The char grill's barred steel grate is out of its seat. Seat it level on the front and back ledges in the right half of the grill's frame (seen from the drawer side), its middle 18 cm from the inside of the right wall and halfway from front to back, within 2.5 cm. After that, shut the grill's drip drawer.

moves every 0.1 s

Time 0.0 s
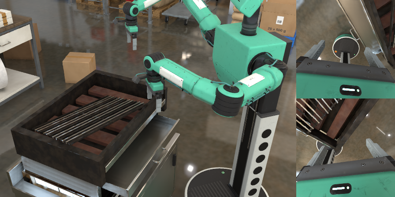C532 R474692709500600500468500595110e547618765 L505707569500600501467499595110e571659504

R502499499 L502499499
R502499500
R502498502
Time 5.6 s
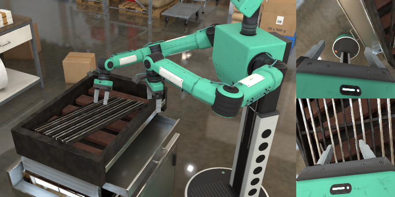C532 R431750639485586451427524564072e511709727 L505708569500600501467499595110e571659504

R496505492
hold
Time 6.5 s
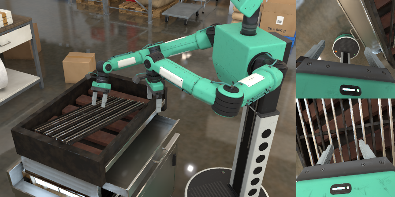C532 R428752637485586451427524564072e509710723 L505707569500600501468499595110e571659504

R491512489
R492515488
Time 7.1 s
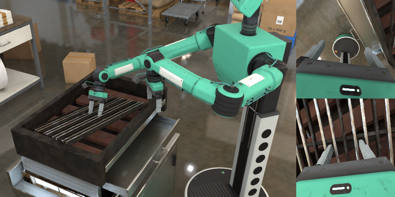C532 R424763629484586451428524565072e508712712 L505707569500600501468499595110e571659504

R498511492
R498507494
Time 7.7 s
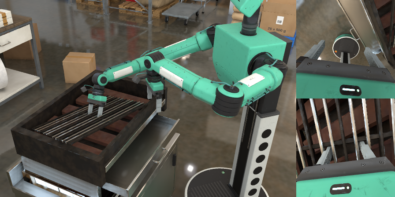C532 R423766628484586451427523564072e508713707 L505707569500600501467499595110e571659504

L501499500
hold
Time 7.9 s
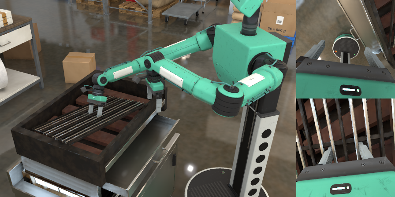C532 R423766627485586451427524564064e508713707 L505707569500600501467499595110e571659504

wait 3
R499494498499501501500
R499490498500501502500
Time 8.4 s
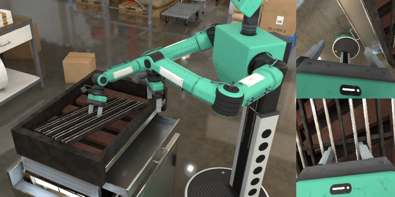C532 R423766627485586451427524564065e508713707 L505707569500600501467499595110e571659504

R499481499501502504500
R500470501503502506500e495487509
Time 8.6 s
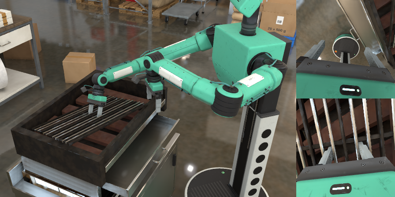C532 R423766628484586452427522565065e508713708 L504708569500600501467500595110e571659504

R501457503505503509500
R503448506506503509500
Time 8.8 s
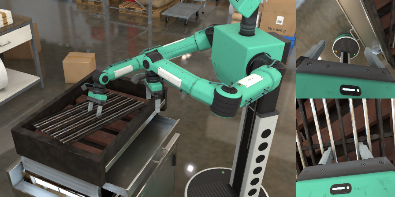C532 R422761628478589460429514570065e507710711 L504708569501600501467500595110e571659504

R508443511505504508500 L506498500
R510451516504507506500
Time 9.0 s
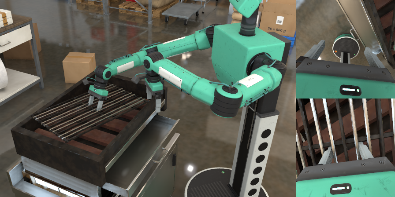C532 R424752631472590467432505573065e506706715 L504707569500600501467499595110e571659503

R511465522502512505500 L503499500
R514479527500516503500
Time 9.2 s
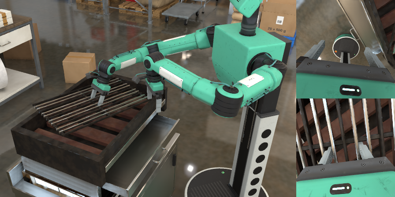C532 R426747635466590474440500580065e506704719 L505707569500600501468499595110e572659503

R516485532499518502500
R518487534498519501500
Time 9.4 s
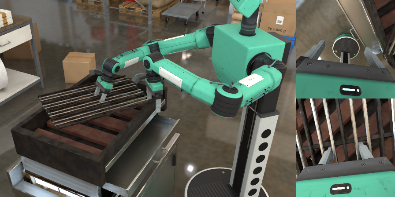C532 R429746642461590481454499589065e508705725 L504708569500600501468499595110e571659504

R519488534498520501500e509500525
R518490534499520501500e509500522
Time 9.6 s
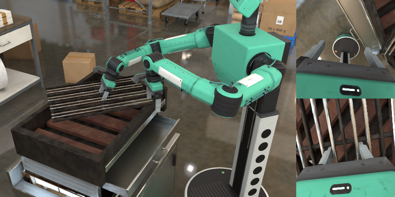C532 R432746650458590487471500596065e511705731 L504707569500600501468500595110e571659504

R517492534499520502500e509501520
R517495534499519502500e510501520
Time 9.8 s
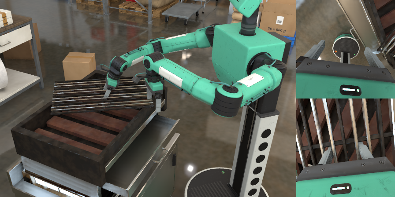C532 R436747657457590495488500599065e513706736 L504707569500600501467500595110e571659504

R517497534499520501500e510502518
R517498533500520501500e509502516 L503499500
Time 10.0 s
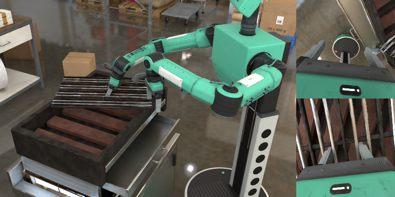C532 R439749665457590502506500600065e516707740 L504707569500600501467500595110e571659503

R516499532500519502500e509502515
R515500529500517502500e509502513
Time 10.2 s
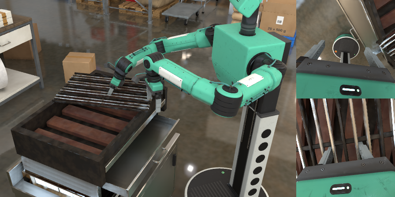C532 R443752672457590510523500597065e518708743 L504708569500600501468500595110e571659504

R513501525500514501500e508502511
R511501521500512501500e506502508
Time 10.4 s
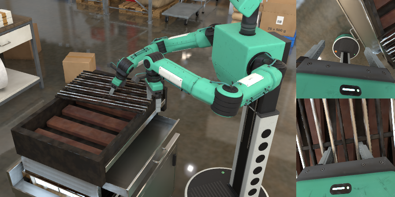C532 R445755678460590515535500594065e520709746 L504707569500600501467500595110e571659504

R508498515501509503500e504502505
R507496510502506503500e502501503
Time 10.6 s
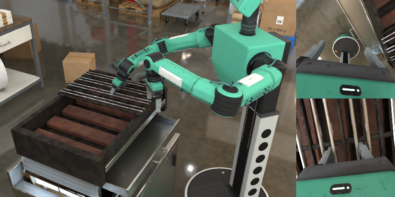C532 R447757682461590519543500590065e521710748 L504708569500600501468500595110e571659504

R505493504e500499501
Re499498500
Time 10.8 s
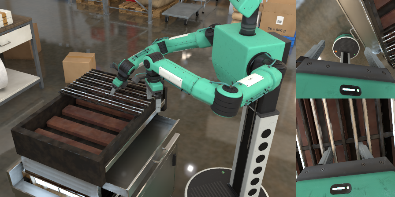C532 R447758683462590520545500589065e522710748 L504708569500600501467500595110e571659504

hold
R503489499501501503500
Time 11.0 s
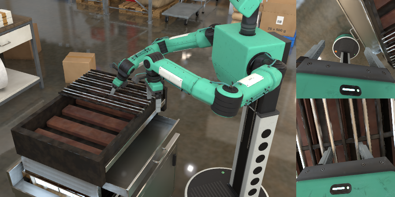C532 R447758683461590519544500590065e522710749 L504708569500600501467500595110e571659503

R503490499501501503500
hold
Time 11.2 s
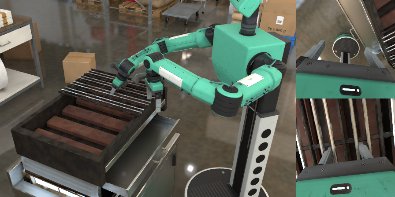C532 R447758683461590520545500589065e522710748 L504708569500600501467500595110e571659504

hold
R504492499
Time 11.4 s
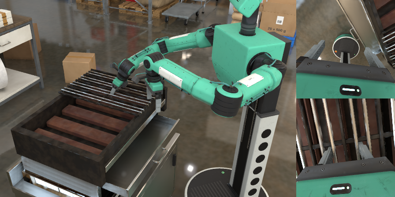C532 R447758683461590519544500590065e522710749 L504708569500600501467500595110e571659504

R504494500
R504496500
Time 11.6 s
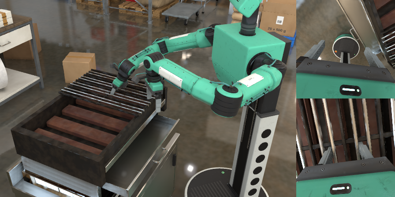C532 R447758683461590520545500589065e522710749 L504708569500600501467500595110e571659504

R504496500501499502500
R504496500
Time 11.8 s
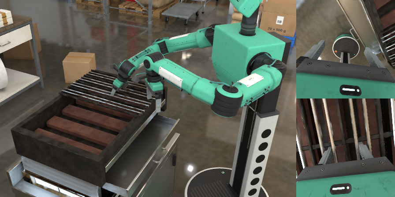C532 R447760684461590519544500590065e522711749 L504708569500600501468500595110e571659504

R503495499
R503495498
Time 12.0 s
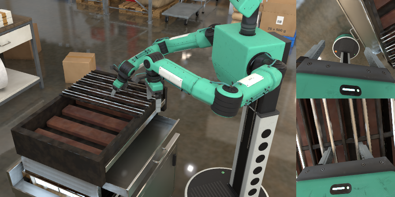C532 R447761684462590519544499590065e523711749 L504708569500600501468500595110e571659504

R503496498
R503499498
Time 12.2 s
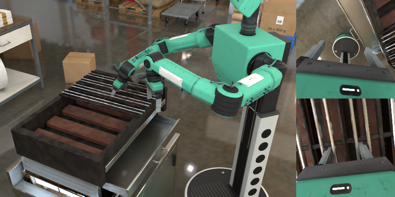C532 R447761684461590520544499590065e523711749 L504707569500600501468500595110e571659504

R503501498
R503491499
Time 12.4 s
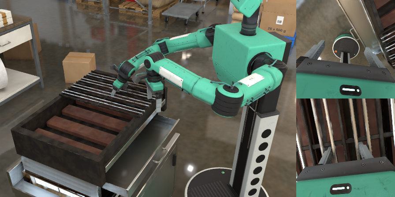C532 R447761684461590520544499590065e523711748 L505707569500600501468499595110e571659504

hold
hold
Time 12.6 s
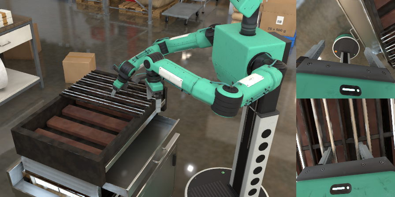C532 R447761684461590520544499590065e523711749 L504708569500600501467500595110e571660504

hold
hold
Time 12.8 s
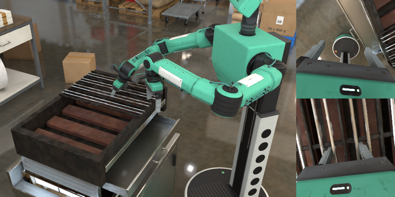C532 R447761684461590520544499590065e523711749 L504708569500600501467500595110e571659504

hold
R502499499500500500510 L506509502500502502460
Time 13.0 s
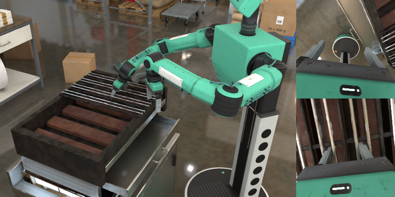C532 R447761684461590520544499590065e523711749 L504708569500600501467500595110e571659504

R503499498500500500507 L509521505500505503460
R505497498 L512535507500508505460
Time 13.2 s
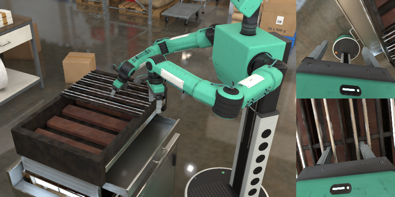C532 R448760683461590519544500590072e523711748 L506712571498600500471499596084e572662503

R505497499500500500500 L513545510501510506460
R507492498 L514553513501511507474
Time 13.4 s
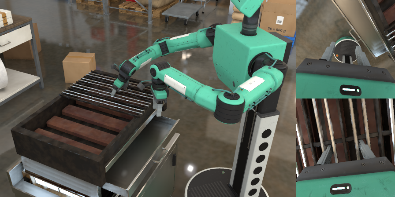C532 R448759683461590519544500590072e523711749 L509722573494600501478497598045e573667501

R510482496 L516557515501512508500
R513471495 L518558515501513509500e506530497
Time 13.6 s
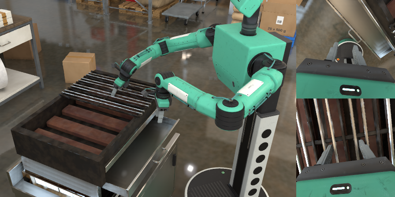C532 R450756682461590519544500590072e522710749 L512735576488599503487496599040e574674500

R514462494 L519558515501513509500e507530497
R513456494 L519557515501513509500e506532500
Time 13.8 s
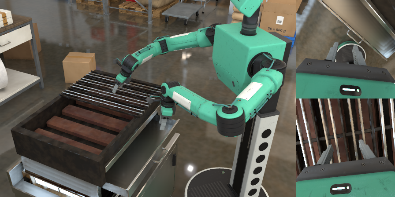C532 R453748681461590519544500590072e522708750 L516748579482598504498495600040e576680499

R511454495 L518558515501513509500
R509461496 L517558515501513508500
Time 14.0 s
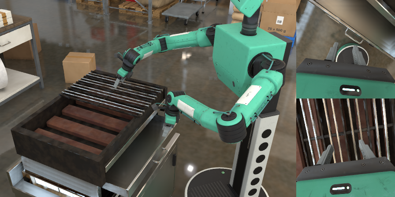C532 R455738680460590519544500590072e520705749 L520761583476597507508495600040e578688500

R507472498 L517558516500513508500
R504485499 L517557516501513509500
